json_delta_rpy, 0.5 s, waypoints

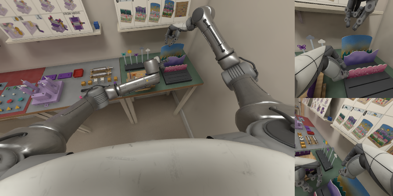R 767 -223 227, 0 30 -95, 74 64 20, 3, tips 16 37 135, 17 65 135, 7 47 80, -11 43 71. L 695 -194 90, 18 -59 -79, -98 -17 -9, 3, tips 16 -37 134, 17 -65 136, 7 -47 80, -11 -43 71. Base. Camera 124 -10 619, 50 -5 -86, -11 -99 0

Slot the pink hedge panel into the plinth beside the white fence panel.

{"right": {"position": {"x": 0.2, "y": 1.0, "z": -0.8}, "rotation": {"roll": -0.1, "pitch": 0.0, "yaw": -0.2}, "thumb": {"thumb_x": 0.3, "thumb_y": 0.0, "thumb_z": 0.0}, "index": {"index_x": -0.1, "index_y": 0.3, "index_z": -0.5}, "middle": {"middle_x": 0.0, "middle_y": -0.6, "middle_z": -0.6}, "ring": {"ring_x": -0.5, "ring_y": 0.2, "ring_z": -0.2}}, "left": {"position": {"x": -0.4, "y": -0.3, "z": -1.8}, "rotation": {"roll": 0.0, "pitch": -0.1, "yaw": 0.0}, "thumb": {"thumb_x": -0.2, "thumb_y": 0.0, "thumb_z": 0.0}, "index": {"index_x": 0.1, "index_y": -0.6, "index_z": -0.9}, "middle": {"middle_x": -0.1, "middle_y": 0.7, "middle_z": -0.6}, "ring": {"ring_x": 0.0, "ring_y": -0.2, "ring_z": -0.3}}}
